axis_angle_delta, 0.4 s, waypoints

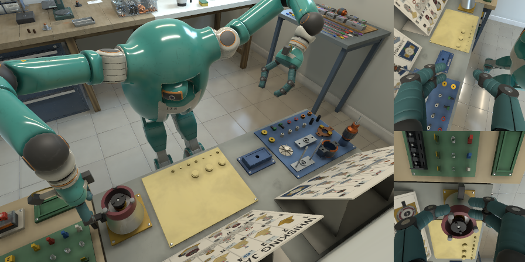R 487 -420 137, -1 -1 -100, -100 -9 1, 30, tips 0 -24 129, 12 23 131, -12 23 131. L 378 242 237, 16 -62 -76, -97 -26 1, 50, tips 0 34 146, 12 -33 147, -12 -33 147. Base. Camera 849 -295 709, -61 32 -72, 46 89 1

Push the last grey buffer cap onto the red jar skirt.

right position: -0.4 -0.4 -5.0; rotation: -0.06 0.03 -1.00 4.2; gripper: 3.0; thumb: 0.0 0.0 0.0; index: 0.0 0.0 0.0; middle: 0.0 0.0 0.0
left position: 0.0 0.0 0.0; gripper: 5.0; thumb: 0.0 0.1 0.0; index: 0.0 0.0 -0.1; middle: 0.0 0.0 -0.1
base: 0.0 0.0 0.0
